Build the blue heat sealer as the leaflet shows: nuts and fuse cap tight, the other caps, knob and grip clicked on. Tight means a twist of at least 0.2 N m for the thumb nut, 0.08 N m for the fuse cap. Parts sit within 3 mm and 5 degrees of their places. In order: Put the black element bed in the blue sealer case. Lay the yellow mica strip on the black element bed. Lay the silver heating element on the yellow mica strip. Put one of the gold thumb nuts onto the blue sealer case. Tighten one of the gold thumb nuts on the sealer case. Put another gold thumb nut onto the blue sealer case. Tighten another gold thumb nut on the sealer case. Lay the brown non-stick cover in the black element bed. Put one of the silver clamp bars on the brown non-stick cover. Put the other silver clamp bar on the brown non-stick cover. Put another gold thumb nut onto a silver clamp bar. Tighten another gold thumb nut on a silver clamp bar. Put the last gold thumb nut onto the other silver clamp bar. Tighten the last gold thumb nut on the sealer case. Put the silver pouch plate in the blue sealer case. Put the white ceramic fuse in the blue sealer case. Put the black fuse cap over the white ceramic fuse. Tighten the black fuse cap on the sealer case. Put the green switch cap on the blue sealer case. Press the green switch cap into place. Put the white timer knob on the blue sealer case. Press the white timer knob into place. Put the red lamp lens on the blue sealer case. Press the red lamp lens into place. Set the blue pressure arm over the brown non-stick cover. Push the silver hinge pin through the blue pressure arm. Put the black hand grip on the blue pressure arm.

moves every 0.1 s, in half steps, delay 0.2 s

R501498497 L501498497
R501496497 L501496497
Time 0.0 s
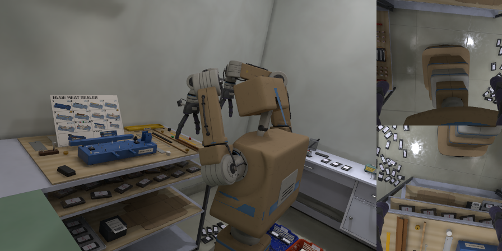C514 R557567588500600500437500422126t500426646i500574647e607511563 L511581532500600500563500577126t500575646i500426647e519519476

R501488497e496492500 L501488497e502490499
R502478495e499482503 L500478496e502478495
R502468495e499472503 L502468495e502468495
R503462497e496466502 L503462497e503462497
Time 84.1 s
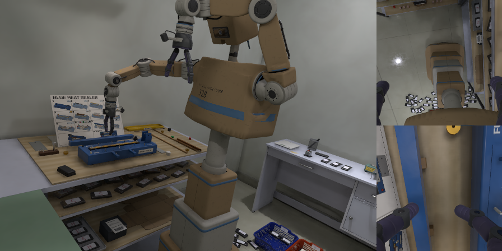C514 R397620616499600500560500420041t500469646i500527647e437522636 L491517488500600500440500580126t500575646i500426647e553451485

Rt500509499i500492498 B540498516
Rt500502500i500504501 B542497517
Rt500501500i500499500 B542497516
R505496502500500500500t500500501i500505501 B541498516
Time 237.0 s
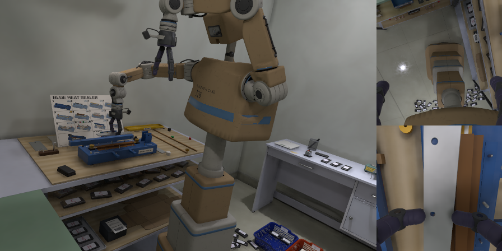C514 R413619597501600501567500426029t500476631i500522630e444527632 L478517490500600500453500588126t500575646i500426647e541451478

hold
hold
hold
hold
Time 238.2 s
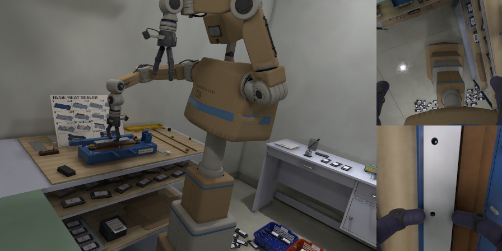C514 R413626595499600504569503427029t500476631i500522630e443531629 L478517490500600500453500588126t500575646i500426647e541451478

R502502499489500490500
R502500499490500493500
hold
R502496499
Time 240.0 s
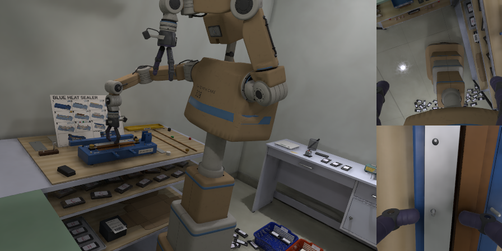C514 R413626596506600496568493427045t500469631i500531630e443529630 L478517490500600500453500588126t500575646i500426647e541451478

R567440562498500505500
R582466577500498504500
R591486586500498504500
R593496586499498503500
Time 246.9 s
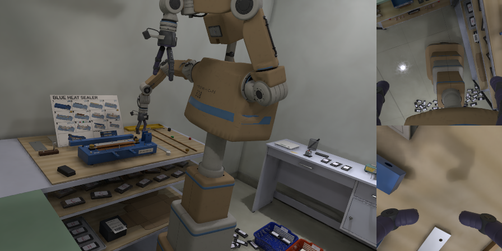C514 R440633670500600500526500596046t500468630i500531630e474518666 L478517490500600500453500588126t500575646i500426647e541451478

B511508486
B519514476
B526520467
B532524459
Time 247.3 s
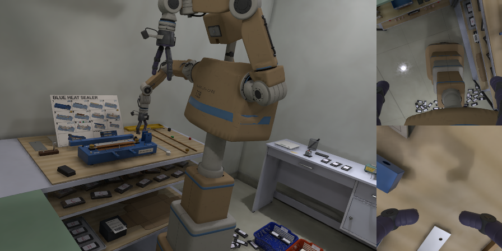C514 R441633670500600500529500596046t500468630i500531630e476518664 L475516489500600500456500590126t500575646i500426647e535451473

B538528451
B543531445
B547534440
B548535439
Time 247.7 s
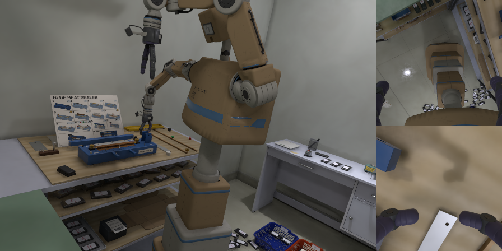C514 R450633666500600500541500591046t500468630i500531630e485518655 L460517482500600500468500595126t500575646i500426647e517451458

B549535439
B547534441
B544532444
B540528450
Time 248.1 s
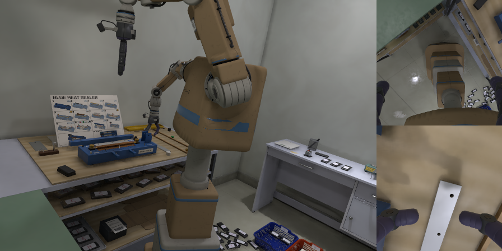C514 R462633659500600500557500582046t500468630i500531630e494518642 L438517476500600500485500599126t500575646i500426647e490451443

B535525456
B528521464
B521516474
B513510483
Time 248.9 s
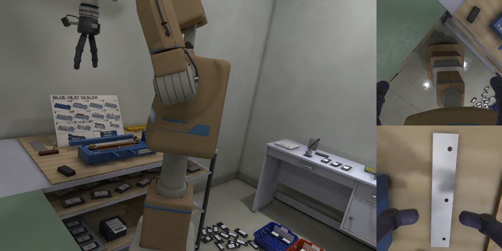C514 R472633650500600500571500570046t500468630i500531630e500518630 L416517475500600500504500600126t500575646i500426647e465451433

hold
R502520495
R507546497 L503498497
R510556498
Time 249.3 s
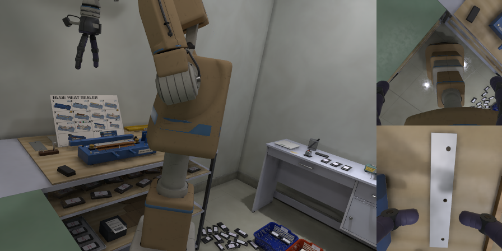C514 R472633650500600500571500570046t500468630i500531630e499519630 L416517475500600500504500600126t500575646i500426647e464451433

R507548497
R503530497
R501514497
R501504497
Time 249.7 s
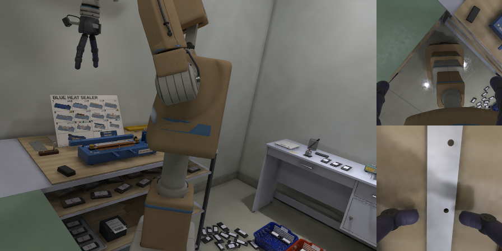C514 R473645650500600499571500570046t500468630i500531630e495527629 L416517475500600500504500600126t500575646i500426647e464451433

Ri500501501
R501500497500498500500t500500501
hold
Ri500501502 L504498498
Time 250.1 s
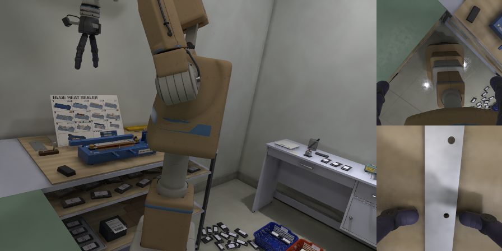C514 R473646650500600500571500570046t500468629i500530630e495528629 L416517475500600500504500600126t500575646i500426647e464451433

Rt500507501i500496502
R503500497i500496501
R503500497
R503500497t500503500i500495500
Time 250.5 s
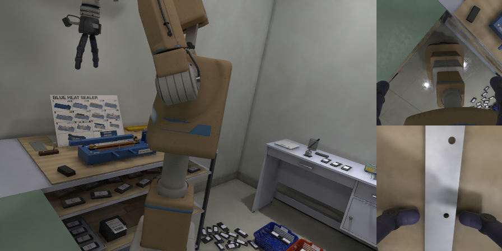C514 R473646650500600500571500571039t500473630i500529630e495528629 L416517475500600500504500600126t500575646i500426647e464451434

Ri500495500
Rt500502500
Rt500497500i500500501
Rt500502499i500494498
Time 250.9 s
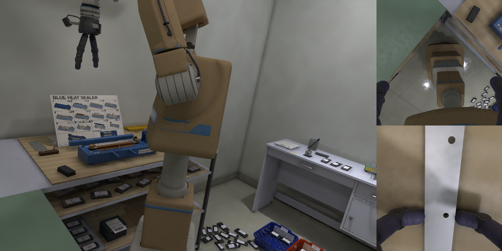C514 R474646650500600500571500571034t500475629i500525630e495528629 L416517475500600500504500600126t500575646i500426647e464451434

Rt500506497i500487495
Rt500511495i500483492
R501496497t500510496i500485493
R501488497t500512496i500484493
R501478497i500483493
R503464497t500512495
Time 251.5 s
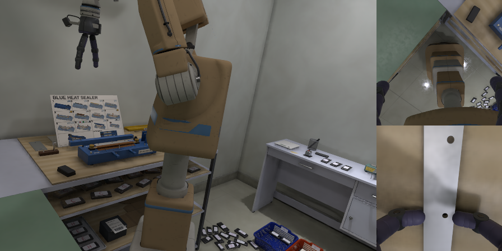C514 R473646650500600500570500571030t500476629i500523629e495527629 L416517475500600500504500600126t500575646i500426647e464451433

R502448495i500482492
R499430492500504500500
R494420487500508500500
R487414480500514500500
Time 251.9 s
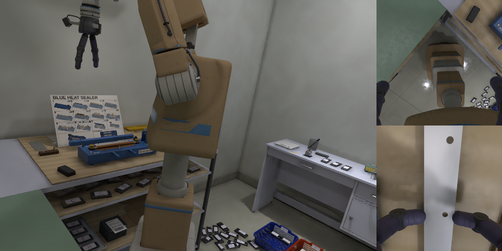C514 R473636649500600500571500570030t500476630i500523630e500519630 L416517475500600500504500600126t500575646i500426647e464451433

R479412468500520500500
R469418455500530500500
R460430444498538501500
R452446432497546499500
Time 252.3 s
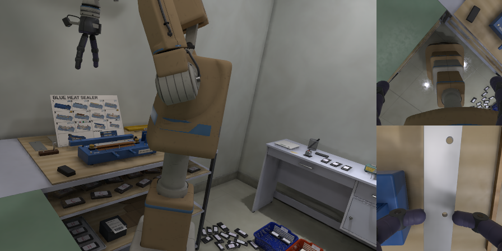C514 R469618643500600501581500559030t500476630i500522630e506510629 L416517475500600500504500600126t500575646i500426647e464451433

R448462427497550499500
R443476420499552498500
R442486419500554500500
R443494420500554500500
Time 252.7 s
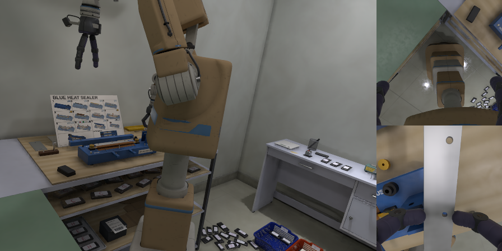C514 R457610628500600500596500527030t500476631i500522630e503512630 L416517475500600500504500600126t500575646i500426647e464451433

R445496420500554500500
R445496420500554500500
R445498420498554501500
R444502418498554501500e417534480
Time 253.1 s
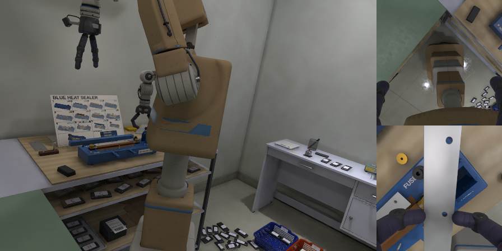C514 R445610612500600501599500487029t500476631i500522630e490521629 L416517475500600500504500600126t500575646i500426647e465451433

R442504419500554500500e410520474
R443510420500554500500e406518465
R448520422499552498500e413514462
R455532433500546500500e424510462
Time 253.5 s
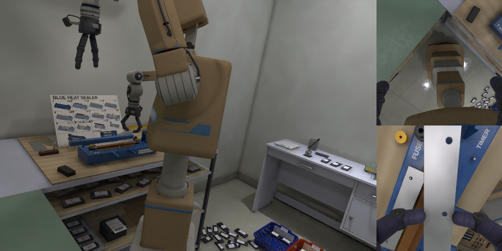C514 R432611595500600500587500450029t500476631i500522630e473527624 L416517475500600500504500600126t500575646i500426647e464451433

R464538448501536502500e438506464
R478540466501522502500e460508474
R492536482500510500500t500513493i500483493e480512485
R499520494498504501500
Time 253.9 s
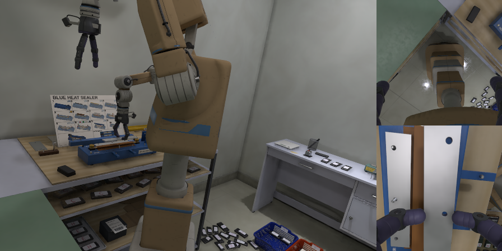C514 R424620584501600500570500429030t500476631i500522630e459529616 L416517475500600500504500600126t500575646i500426647e465451433

R501506497
hold
R503496497
R503496497
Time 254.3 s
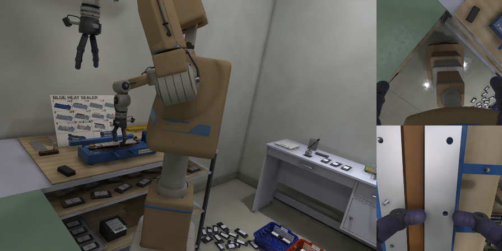C514 R424623583500600499569499428029t500477630i500523631e458531616 L416516475500600500504500600126t500575646i500426647e465451434

R502502499504500500500
R502508499508502499500t500511493i500482490
R502514499
R503514497
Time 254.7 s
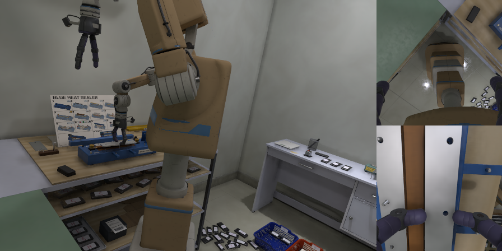C514 R424625583501600502569501427029t500477630i500523631e457531614 L416517475500600500504500600126t500575646i500426647e465451433

R504510498506500504500
R503504497510500507500
R503502497510500509500
R505502496509500509500
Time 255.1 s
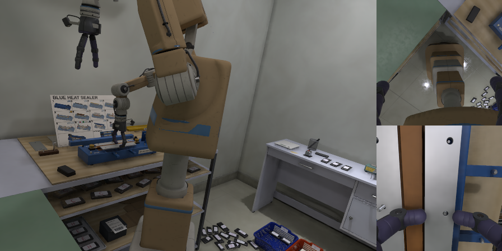C514 R424628583499600506568505427029t500477630i500523631e456533613 L416517475500600500504500600126t500575646i500426647e465451434

R503500497506500508500
hold
hold
Rt500509495i500486493
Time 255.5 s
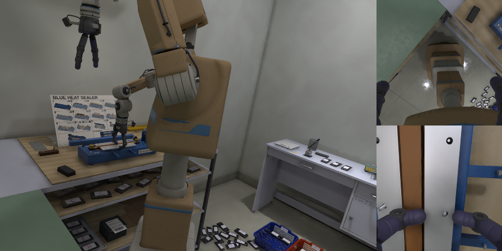C514 R424628583494599511568512428029t500477630i500523631e456534613 L416517475500600500504500600126t500575646i500426647e465451434

Rt500503498i500495498
Rt500499500i500501500
Rt500497500i500503500
Rt500494500i500506500
Rt500494500i500506500
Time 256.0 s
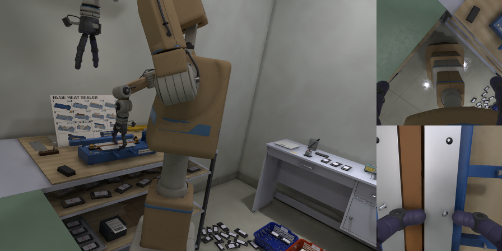C514 R424628583494599511568512428031t500476630i500523631e456534613 L416517475500600500504500600126t500575646i500426647e465451434

hold
Rt500499500
hold
hold
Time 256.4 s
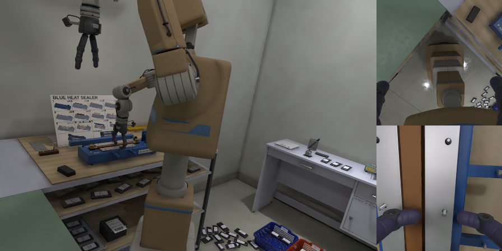C514 R424628583494599511568512428042t500470630i500529631e456534613 L416517475500600500504500600126t500575646i500426647e465451434

R503494497
R503478497
R502462499e495474502
R502456499e489462500
R503460497e492466501
R504474498e492478497
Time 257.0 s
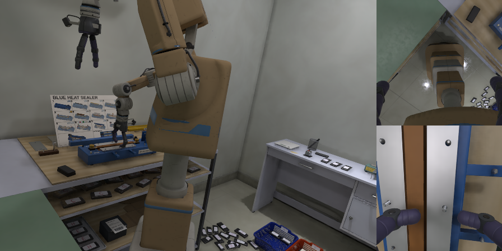C514 R424623583493599511568512428042t500470630i500529631e455529614 L416517475500600500504500600126t500575646i500426647e465451434

R502490499e497494499
hold
hold
hold
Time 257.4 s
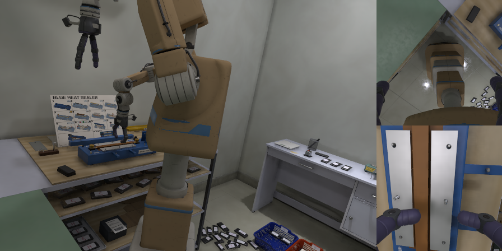C514 R424620583494599510568512428042t500470630i500529631e455527614 L416517475500600500504500600126t500575646i500426647e465451434

Rt500495505i500505505
Rt500481514i500519513
Rt500466516i500535516
Rt500467511i500538510
Rt500477503
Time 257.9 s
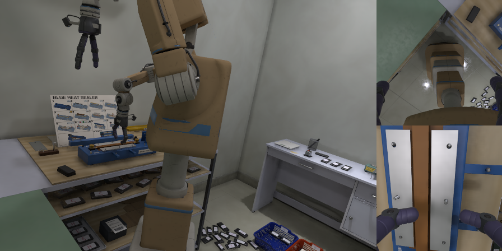C514 R424620583494599511568512428065t500459640i500541640e455527614 L416517475500600500504500600126t500575646i500426647e465451433

Rt500487499i500512499
Rt500493499
Ri500501500
R503494501500504500500t500504500i500494500
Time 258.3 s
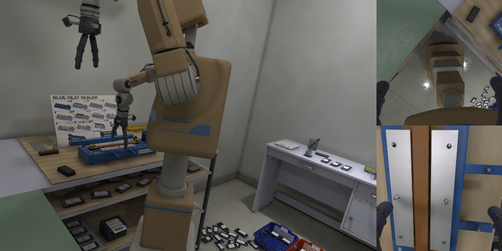C514 R424620583494599511568512428126t500426646i500573646e455527614 L416517475500600500504500600126t500575646i500426647e465451433

R504488524498524501500t500513500i500488500e512482512
R505480550495548502500i500488500e531476526
R507482574491568504500t500510500i500489500e551480536
R509488588491582504500t500506500i500489500
R508492593491588504500t500505500i500488500
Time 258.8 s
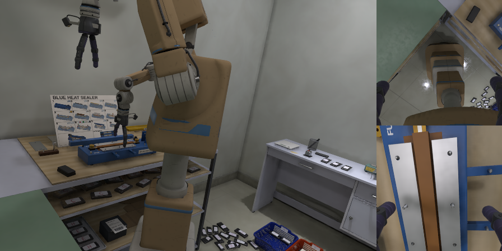C514 R424617591495599509549510413107t500438646i500562647e462523619 L416517475500600500504500600126t500575646i500426647e465451434

R508496593492588501500t500505500i500489500
R506500592492588501500t500506500i500489500
R507506593494588501500t500507500i500488500
R508520591496584500500t500508500i500488500
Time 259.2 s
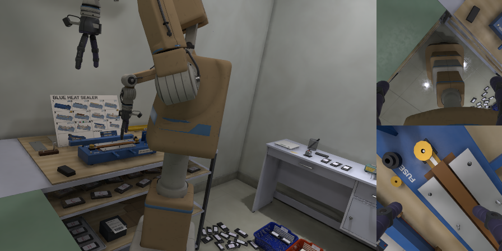C514 R425617611498600504486504401087t500445647i500549647e472522624 L416517475500600500504500600126t500575646i500426647e464451433

R509536584496578500500t500508500i500488500
R505542555497552499500t500508500i500488500
R503542527500528500500t500508500i500489500
R501526508t500508500i500495500
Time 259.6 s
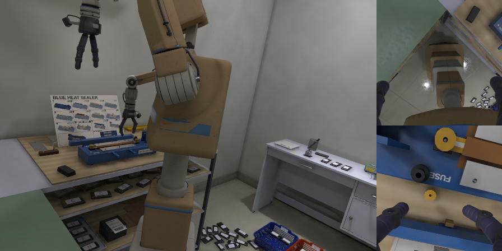C514 R426623630500600500433500426064t500454647i500535647e472526624 L416517475500600500504500600126t500575646i500426647e464451433

R502504499503502501500t500511500i500496500
R503496497t500512500
Rt500502499i500495499
Rt500507498i500486496
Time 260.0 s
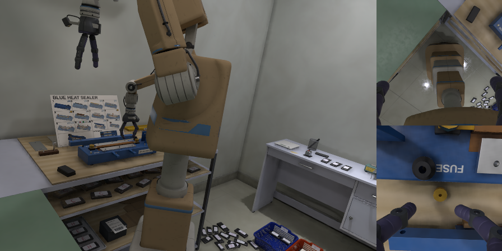C514 R426628632500600500427501432045t500466647i500527647e471528623 L416517475500600500504500600126t500575646i500426647e465451433

R502510495t500505499i500495499
R502536495t500511498i500491497
R500552496t500501501i500508502
R501552497
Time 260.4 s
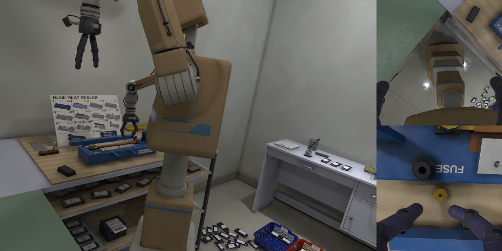C514 R426630632500600500427501431028t500474645i500518645e469530622 L416517475500600500504500600126t500575646i500426647e464451433

R503540497
R503522497
R503508497
hold
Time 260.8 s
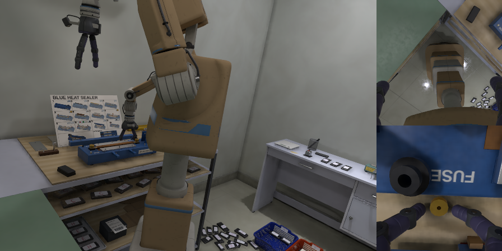C514 R426641631501600500427501431035t500474646i500525646e466535619 L416517475500600500504500600126t500575646i500426647e465451433

hold
hold
R504500498t500505500i500496500
R504500500
Rt500505500
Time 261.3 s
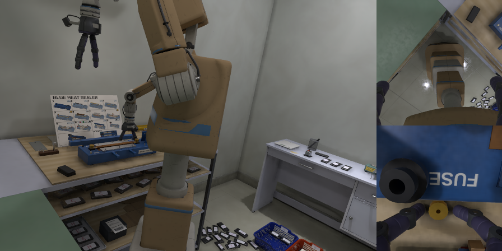C514 R426642631500600500427500431035t500474646i500525646e466535619 L416517475500600500504500600126t500575646i500426647e464451433

Rt500505500i500496501
R503500497498500501500t500505500i500496501
Rt500506500
Rt500506500i500495500
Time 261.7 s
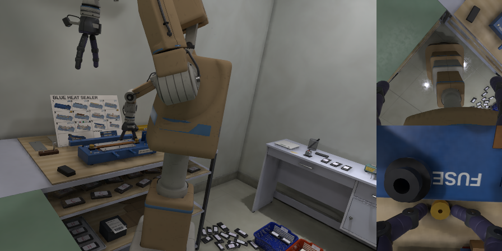C514 R426641632500600501427501431027t500478646i500522646e466536619 L416517475500600500504500600126t500575646i500426647e464451434

Rt500506500i500494500
R503492497t500502499i500498499
R503478497t500506498i500491497
R503450497500494500500t500510495i500484493
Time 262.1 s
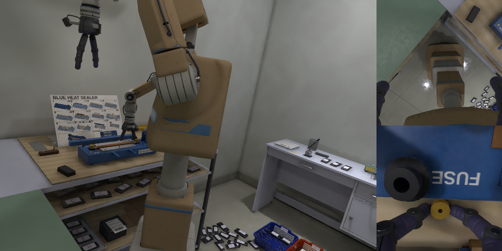C514 R426641632500600500427500431021t500483647i500520647e466535619 L416517475500600500504500600126t500575646i500426647e464451434

R500422491500484500500t500514494i500479491
R497408484500456500500i500480492
R493410475500428500500
R491432469499410498500
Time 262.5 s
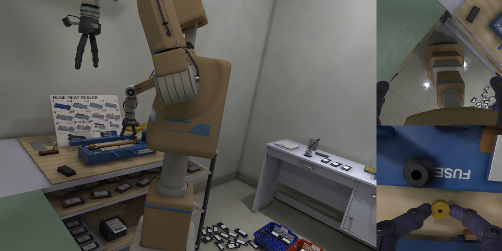C514 R426630631500600500434500425018t500484646i500518646e471527623 L416517475500600500504500600126t500575646i500426647e465451433

R489456470499402498500e488476497
R489476470499400498500e480486494
R491488469500402500500e480490494
R491494469500404500500
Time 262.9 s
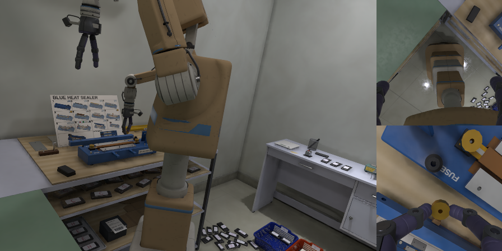C514 R423618625500600500494500400018t500484646i500518646e470522624 L416517475500600500504500600126t500575646i500426647e464451433

R491494469500406500500
R490496467500404500500
R490496467500402500500
R489496470500402500500
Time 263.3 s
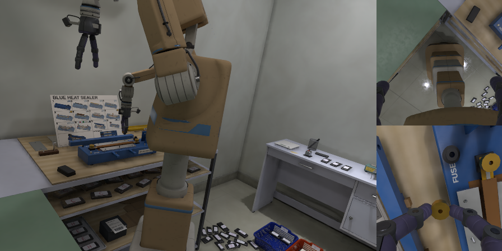C514 R421617619500600500560500420018t500484646i500518646e467521622 L416517475500600500504500600126t500575646i500426647e465451433

R489496470500402500500
R491496469500404500500
R491496469498404501500e477490488
R491496469498404501500
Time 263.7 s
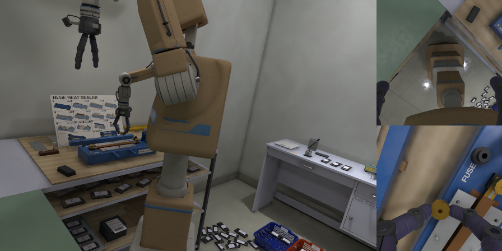C514 R418618613501600500598499480018t500484646i500518646e463520620 L416517475500600500504500600126t500575646i500426647e465451433

R489496470500404500500
R491496469500402500500
R491496469500402500500
R491498469498402501500
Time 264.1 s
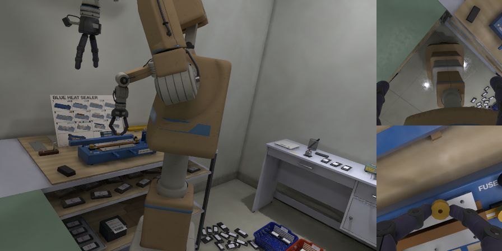C514 R416617607501600500587499549018t500484646i500518646e459518618 L416517475500600500504500600126t500575646i500426647e465451433

R491498469498404501500
R489500470499404503500e475488483
R490502472501408502500
R492508473500418500500
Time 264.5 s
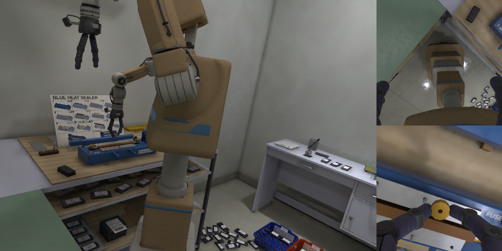C514 R413618601501600500534500594018t500484646i500518646e455516615 L416517475500600500504500600126t500575646i500426647e465451433

R495512478500438500500
R500508489500464500500
hold
R501496497
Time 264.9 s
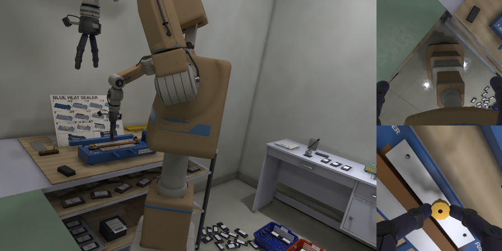C514 R411620596501600500480500598018t500484646i500518646e451516611 L416517475500600500504500600126t500575646i500426647e465451433

hold
R503496497
R506498499500500504500
R508500503500500509500
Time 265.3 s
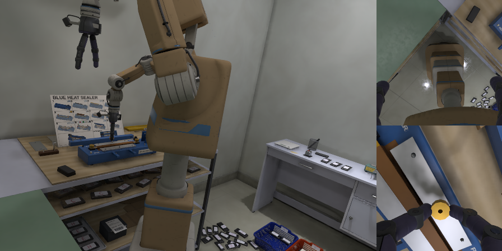C514 R411621596501600500478500598018t500484646i500518646e451516611 L416517475500600500504500600126t500575646i500426647e465451433

R505504502
R504508498
R501510497
R504508498
